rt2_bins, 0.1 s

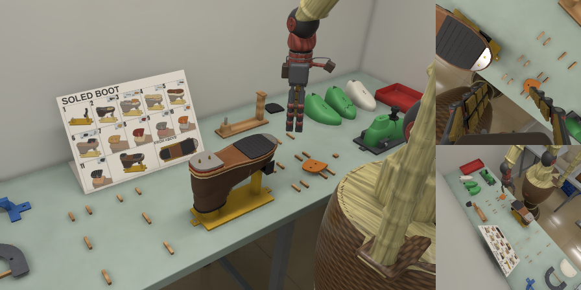R 435 -52 231, -9 1 -100, 64 -77 -7, 89. Base. Camera -250 759 835, 66 -50 -56, -60 -80 2

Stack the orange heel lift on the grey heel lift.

0 128 112 110 126 131 110 84 128 128 128
